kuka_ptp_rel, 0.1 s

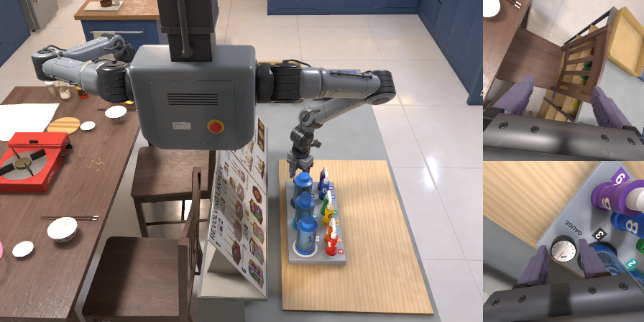R joints 60 67 -116 118 -44 -33 -11, 240 -327 95, 0 0 -100, -63 -77 0, 50. L joints 76 63 -86 96 -48 -12 -46, 609 327 329, 52 -22 -83, 19 -91 36, 94. Torso joints 606. Base. Camera -1070 -200 1304, 76 6 -65, 6 -100 -2

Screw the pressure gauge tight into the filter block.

R: PTP_REL {A1 0.60, A2 -0.17, A3 -0.75, A4 0.01, A5 0.16, A6 0.04, A7 -11.81}
L: PTP_REL {A1 -0.02, A2 0.02, A3 -0.01, A4 0.05, A5 0.01, A6 -0.02, A7 0.03}
